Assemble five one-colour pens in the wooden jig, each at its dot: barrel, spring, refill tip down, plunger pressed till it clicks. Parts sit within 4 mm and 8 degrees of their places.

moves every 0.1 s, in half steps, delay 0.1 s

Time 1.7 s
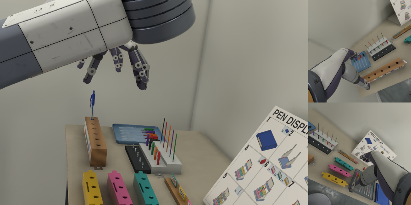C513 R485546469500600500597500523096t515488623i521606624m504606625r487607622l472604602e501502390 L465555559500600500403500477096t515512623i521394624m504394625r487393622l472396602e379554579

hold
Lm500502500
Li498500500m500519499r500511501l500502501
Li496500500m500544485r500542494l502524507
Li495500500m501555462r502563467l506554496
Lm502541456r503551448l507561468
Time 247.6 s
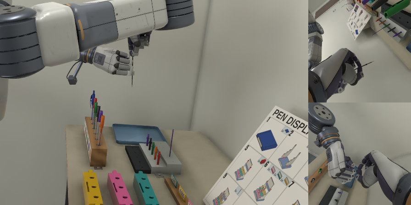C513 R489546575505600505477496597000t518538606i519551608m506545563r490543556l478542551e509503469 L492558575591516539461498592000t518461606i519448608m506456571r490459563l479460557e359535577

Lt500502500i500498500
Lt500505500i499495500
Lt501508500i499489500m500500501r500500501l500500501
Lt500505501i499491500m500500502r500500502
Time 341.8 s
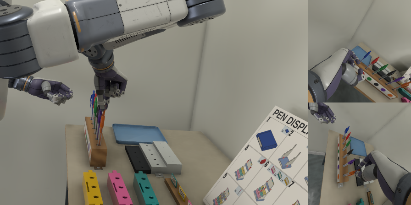C513 R475577528504600503532496595000t515538624i516554625m506544565r490542558l479541553e520498449 L437591583577534446442500418007t518469606i518437608m506456574r490459566l478461560e316551557

hold
hold
hold
Rt501503499i500497499
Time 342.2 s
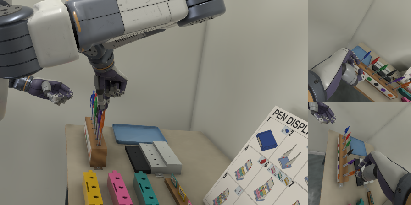C513 R475577528504600503532496595000t515538624i516554625m506544565r490542558l479541553e520498449 L437591584577534446442500418007t518469606i518437608m506456574r490459566l478461560e316551557

Rt500501500i500499500
Rt500498500i500502500
Rt500496500i500504500
Rt500492500i499508500m500500501r500500501l500500501
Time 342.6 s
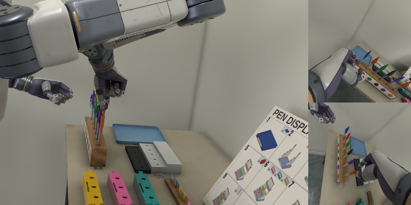C513 R475577528504600503532496595000t515537624i516555625m506544565r490542558l479541553e520498449 L437591584577534446442500418007t518469606i518437608m506456574r490459566l478461560e316551557

Rt500492500i499508500m500499503r500498503l500499502
Rt500496500m500498504r500497504l501497503
Rm500498504l501498503
Rm500499503r500500502l500499503
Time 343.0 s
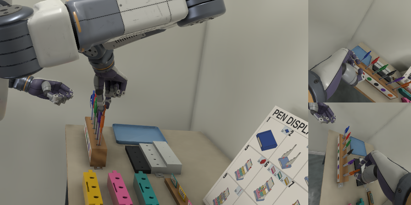C513 R475577528504600503532496595009t515529624i515563625m506543568r490540561l479540555e520498449 L437591584577534446442500418007t518469606i518437608m506456574r490459566l478461560e316551557

Rm500500502r500500502
Rm500500502l500500502
Rr500500502l500500502
Rm500501502
hold
R500498498r500501501
R501496496m500501501
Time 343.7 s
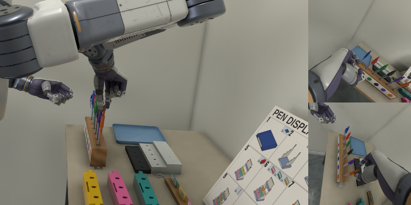C513 R475577528504600503532496595009t515529624i515564625m507542573r491539565l478539559e520498449 L437591584577534446442500418007t518469606i518437608m506456574r490459566l478461560e316551557

R501496496
hold
hold
hold
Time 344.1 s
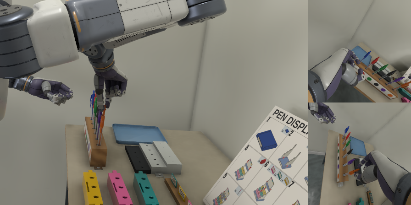C513 R475576528504600503532496595010t515529624i515564625m507543574r491540566l478539559e520497448 L437591584577534446442500418007t518469606i518437608m506456574r490459566l478461560e316551557

hold
R500500502
R501500504
hold
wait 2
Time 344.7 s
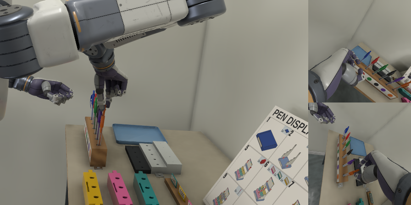C513 R475576528504600503532496595010t515529624i515564625m507543574r491540566l478539559e520498448 L437591584577534446442500418007t518469606i518437608m506456574r490459566l478461560e316551557

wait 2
Rt500504500i500496500
hold
Rt500504500i500495500
Rt500504500i500495500
Ri501495500
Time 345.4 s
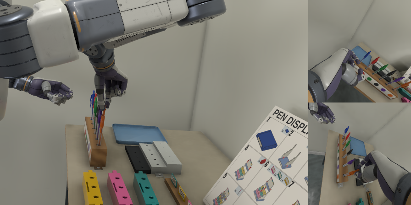C513 R475576528504600503532496595004t515533624i515561625m507543574r491540566l478539559e520498448 L437591584577534446442500418007t518469606i518437608m506456574r490459566l478461560e316551557

Rt500504500
Rt500502499i500497499
Rt501506498i501494498m500500497r499500498l501501498
Ri501494498r500500497
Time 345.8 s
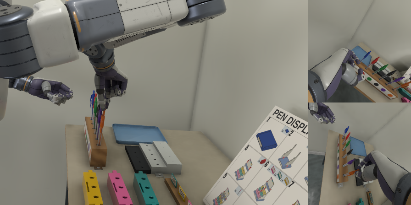C513 R475576528504600503532496595000t515537624i516556625m507543574r491540566l478539559e520498448 L437591584577534446442500418007t518469606i518437608m506456574r490459566l478461560e316551557

Rm500500497l501500497
Rt500505499m500500497r500500497l500500498
Rm500500497r500500497l500500498
Rm500500497l500500498
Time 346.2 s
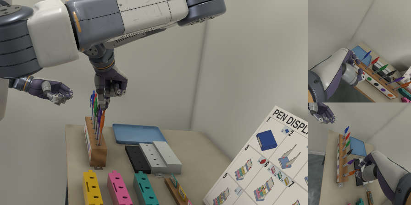C513 R475576528504600503532496595000t515537624i516555625m507544570r490540562l479539556e520498448 L437591584577534446442500418007t518469606i518437608m506456574r490459566l478461560e316551557

R500498500m500500497r500501498l500501498
R500492500
R500484500
R502478500m500501499r499501498l500501499
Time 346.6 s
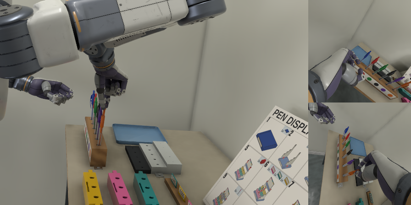C513 R475575528504600503532496595000t515537624i516555625m507544566r490541560l479540554e520497448 L437591584577534446442500418007t518469606i518437608m506456574r490459566l478461560e316551557

R502476500
R500478500
R500478500
R500478500
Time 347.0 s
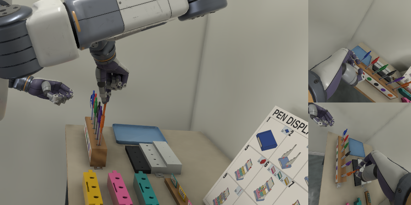C513 R476571528504600503532496595000t515537624i516555625m507545566r490542558l478541553e520495446 L437591584577534446442500418007t518469606i518437608m506456574r490459566l478461560e316551557

R502480500
R500488500
hold
R500500500
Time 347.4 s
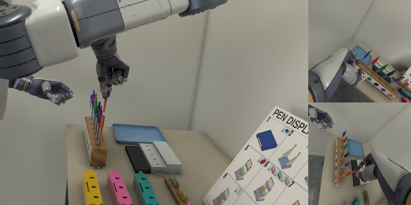C513 R476568528504600503532496595000t515537624i516555625m507545566r490542558l478541553e520493445 L437591584577534446442500418007t518469606i518437608m506456574r490459566l478461560e316551557

hold
hold
R500508498502500498500
R499516496506500499500e502506500
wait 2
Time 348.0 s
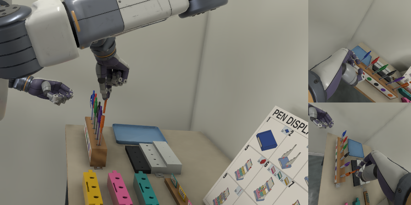C513 R476569528505600504532494595000t515537624i516555625m507545566r490542558l478541553e520494445 L437591584577534446442500418007t518469606i518437608m506456574r490459566l478461560e316551557

R500500500
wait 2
R500504500
R500508500
R500510500
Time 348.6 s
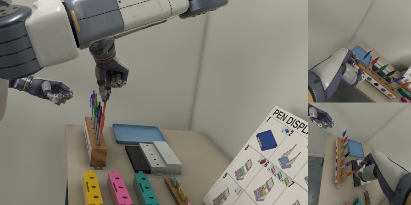C513 R475570528505600505532493594000t515537624i516555625m507545566r490542558l478541553e520494445 L437591584577534446442500418007t518469606i518437608m506456574r490459566l478461560e316551557

R500508500
hold
R500502500
hold
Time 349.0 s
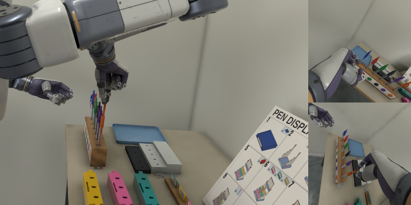C513 R475572528505600505532493595000t515537624i516555625m507545566r490542558l478541553e520495446 L437591584577534446442500418007t518469606i518437608m506456574r490459566l478461560e316551557

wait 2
R500512500
R502526500
R502530500
R500526500
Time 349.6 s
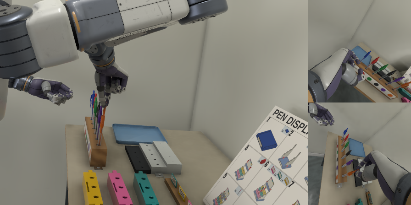C513 R476575528505600505532493594000t515537624i516555625m507545566r490542558l478541553e521497446 L437591584577534446442500418007t518469606i518437608m506456574r490459566l478461560e316551557

R498520500
R498520500
hold
hold
